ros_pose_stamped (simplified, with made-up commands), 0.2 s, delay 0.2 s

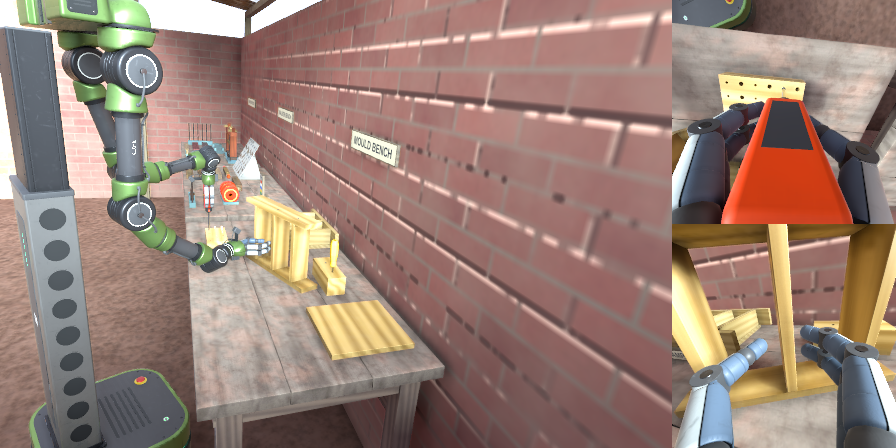R 548 -156 133, 99 -13 0, -13 -99 0, 36, tips 0 -27 145, 12 26 146, -12 26 147. L 550 301 177, 1 0 -100, 39 92 0, 35, tips 0 26 144, 12 -26 146, -12 -26 146. Base. Camera -316 -1448 745, 66 69 -31, 74 -67 8
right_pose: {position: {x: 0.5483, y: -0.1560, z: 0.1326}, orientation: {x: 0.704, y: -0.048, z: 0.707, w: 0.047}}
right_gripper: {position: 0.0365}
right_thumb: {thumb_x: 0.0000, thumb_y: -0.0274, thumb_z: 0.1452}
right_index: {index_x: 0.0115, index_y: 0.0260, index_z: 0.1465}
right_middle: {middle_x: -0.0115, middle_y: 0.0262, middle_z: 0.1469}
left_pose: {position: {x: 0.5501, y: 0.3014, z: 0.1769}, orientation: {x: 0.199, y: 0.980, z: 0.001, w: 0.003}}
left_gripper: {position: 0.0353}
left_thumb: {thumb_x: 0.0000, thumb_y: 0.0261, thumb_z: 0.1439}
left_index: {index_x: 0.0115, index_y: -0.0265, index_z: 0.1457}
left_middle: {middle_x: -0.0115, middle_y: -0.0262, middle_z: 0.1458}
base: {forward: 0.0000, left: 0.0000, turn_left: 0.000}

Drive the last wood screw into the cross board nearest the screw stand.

right_pose: {position: {x: 0.5485, y: -0.1557, z: 0.1327}, orientation: {x: 0.704, y: -0.048, z: 0.707, w: 0.047}}
right_thumb: {thumb_x: 0.0000, thumb_y: -0.0275, thumb_z: 0.1451}
right_index: {index_x: 0.0115, index_y: 0.0261, index_z: 0.1462}
right_middle: {middle_x: -0.0115, middle_y: 0.0264, middle_z: 0.1469}
left_pose: {position: {x: 0.5492, y: 0.3018, z: 0.2107}, orientation: {x: 0.199, y: 0.980, z: 0.001, w: 0.002}}
left_gripper: {position: 0.0205}
left_thumb: {thumb_x: 0.0000, thumb_y: -0.0060, thumb_z: 0.1297}
left_index: {index_x: 0.0115, index_y: 0.0003, index_z: 0.1365}
left_middle: {middle_x: -0.0115, middle_y: 0.0004, middle_z: 0.1366}
